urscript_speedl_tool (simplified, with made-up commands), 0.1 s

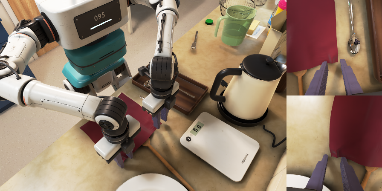R -90 643 272, 0 100 0, 66 0 76, 30. L 32 643 413, 0 100 0, 66 0 75, 30. Base. Camera 672, -4 77 64, 100 5 0

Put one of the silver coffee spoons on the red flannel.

right: speedl(in_tool([0.006, 0.019, -0.114, 0.00, 0.00, 0.00]), a=5)
right: rq_move(195)
left: speedl(in_tool([0.009, 0.055, -0.120, 0.00, 0.00, 0.00]), a=5)
left: rq_move(195)
set_base([0.000, 0.000, 0.00])
